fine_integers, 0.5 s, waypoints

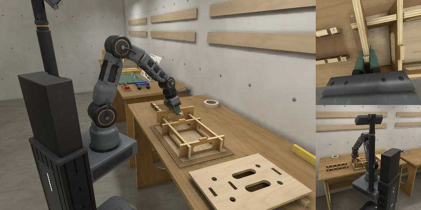R 471 -150 112, 30 -18 -93, -52 -86 0, 12. Base. Camera -435 -729 563, 73 58 -36, 62 -78 0
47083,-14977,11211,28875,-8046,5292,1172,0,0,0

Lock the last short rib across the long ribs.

47067,-14877,10473,28882,-8058,5273,0,29,0,-1
